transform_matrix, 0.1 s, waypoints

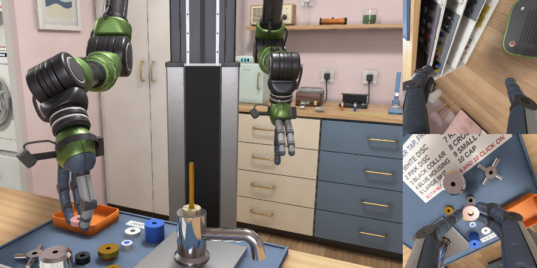R 664 -182 91, 0 0 -100, -80 -60 0, 22, tips 0 -20 145, 12 20 146, -12 19 146. L 254 220 84, 44 0 -90, -90 0 -44, 126, tips 0 75 145, 12 -74 147, -12 -74 147. Base. Camera 1268 41 375, -97 -3 -22, -3 100 0
right matrix: 0.601 -0.799 0.001 0.664 -0.799 -0.601 0.000 -0.182 0.001 -0.001 -1.000 0.091; gripper: 0.022; thumb: 0.000 -0.020 0.145; index: 0.012 0.020 0.146; middle: -0.012 0.019 0.146
left matrix: 0.000 -0.898 0.439 0.254 -1.000 -0.001 -0.002 0.220 0.002 -0.439 -0.898 0.084; gripper: 0.126; thumb: 0.000 0.075 0.145; index: 0.012 -0.074 0.147; middle: -0.012 -0.074 0.147
base: 0.000 0.000 0.000

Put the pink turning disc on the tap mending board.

right matrix: 0.597 -0.802 0.001 0.665 -0.802 -0.597 0.004 -0.181 -0.003 -0.003 -1.000 0.071; gripper: 0.007; thumb: 0.000 -0.012 0.142; index: 0.012 0.013 0.144; middle: -0.012 0.014 0.145
left matrix: 0.000 -0.898 0.439 0.253 -1.000 -0.001 -0.002 0.220 0.002 -0.439 -0.898 0.084
